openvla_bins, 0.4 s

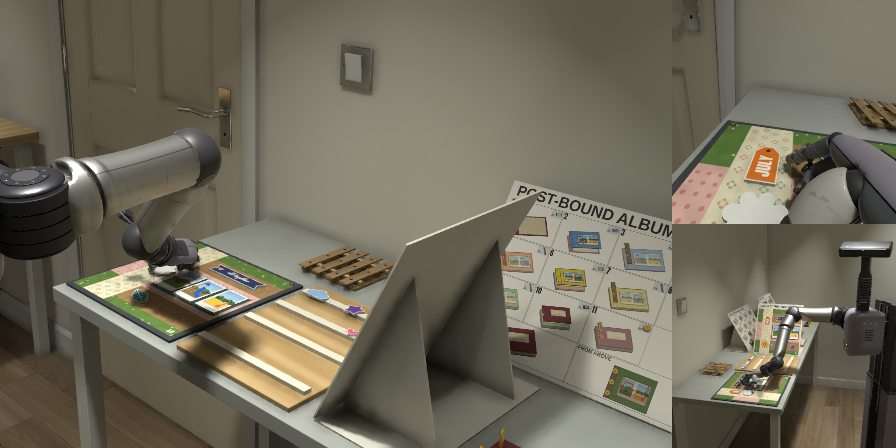R -324 80 1712, -32 47 82, 86 -21 46, 56, tips 16 -7 103, 12 87 104, 6 36 62, -8 34 55. Base. Camera 1509, 3 -94 -35

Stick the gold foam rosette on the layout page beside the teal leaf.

129 128 128 128 128 128 173 127 128 128 128 128 128 128 128 128 128 128 128 128 128 128
